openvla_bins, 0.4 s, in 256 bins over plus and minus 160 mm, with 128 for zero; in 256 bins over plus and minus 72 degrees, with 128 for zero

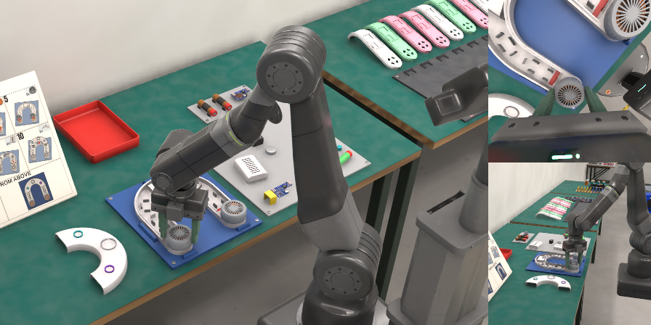R -139 154 1751, -6 78 62, 97 18 -14, 57. Base. Camera 1259, 6 -78 -62

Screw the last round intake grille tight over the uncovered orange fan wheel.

128 128 128 123 193 180 119 128 128 128
